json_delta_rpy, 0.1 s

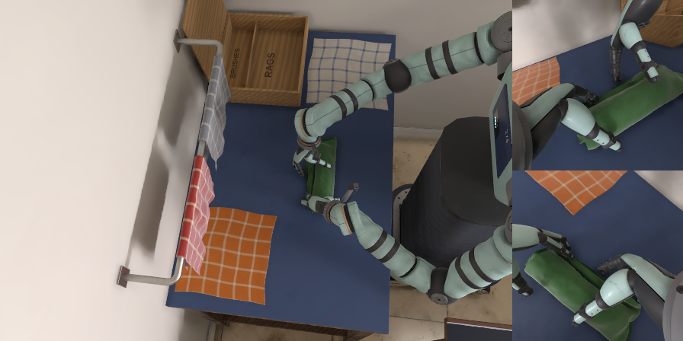R 529 15 47, -57 21 -79, 82 5 -58, 81, tips 13 -10 104, 18 88 105, 4 89 105. L 502 94 22, -14 -49 -86, -99 6 13, 78, tips 13 6 105, 18 -85 106, 3 -84 104. Base. Camera 519 560 1364, 13 -37 -92, -99 -12 -9

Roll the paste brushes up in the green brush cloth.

{"right": {"position": {"x": 0.5, "y": 0.6, "z": -0.8}}, "left": {"grip": 0.96}}
